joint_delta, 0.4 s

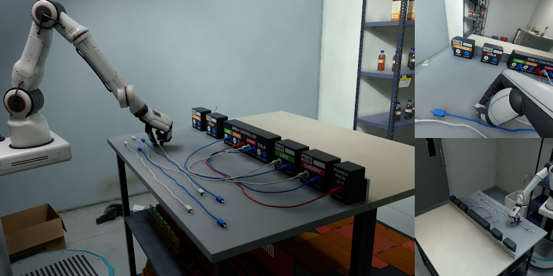R joints 38 19 127 76 32 -95, 544 -189 21, 10 36 -93, 94 -34 -3, 0, tips 22 51 176, 23 81 178, 9 62 103, -14 57 92, -30 56 83. Torso joints 527. Base. Camera -208 -1604 492, 56 78 -28, 80 -60 -4

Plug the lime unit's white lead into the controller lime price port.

R497470501454492571500t501511497i502489497m500499493r500500494l501501495 B500500500
